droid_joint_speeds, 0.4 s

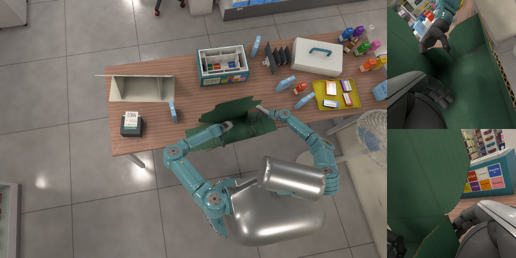R joints 42 34 -55 67 134 -34 -25, 535 -100 817, -17 88 -45, 98 21 5, 52, tips 16 13 124, 21 79 125, 4 80 125. L joints 75 33 -101 97 55 -34 20, 470 48 796, 0 -1 -100, -53 85 -1, 70, tips 16 0 124, 20 -86 125, 4 -85 124. Torso joints 302. Base. Camera 71 331 2278, 29 -6 -96, -19 -98 0

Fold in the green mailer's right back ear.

[-0.01, 0.00, 0.00, 0.02, -0.01, 0.04, 0.00, 0.61, -0.003, 0.020, 0.000, 0.000, -0.022, 0.000, 0.000, -0.023, 0.000, 0.00, 0.00, 0.00, 0.01, 0.00, -0.01, 0.00, 0.29, 0.000, 0.000, 0.000, 0.000, 0.000, 0.000, 0.000, 0.000, 0.000, 0.000, 0.000, 0.000, 0.000]
